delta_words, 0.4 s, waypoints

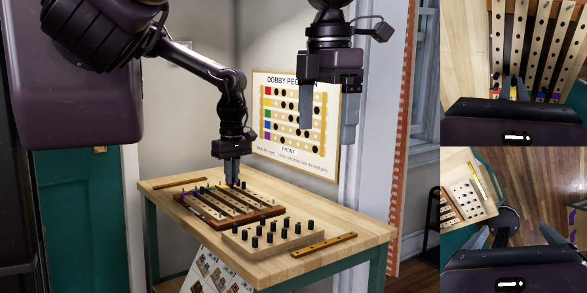R 161 121 608, 0 100 0, 29 0 -96, 110. L 30 370 1115, 0 100 0, -85 0 -52, 12. Base. Camera 1252, 0 24 97, 100 1 0

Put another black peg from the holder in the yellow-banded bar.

R near 1 tipaway 0 L down 6 cw 1 close 6 B500500500
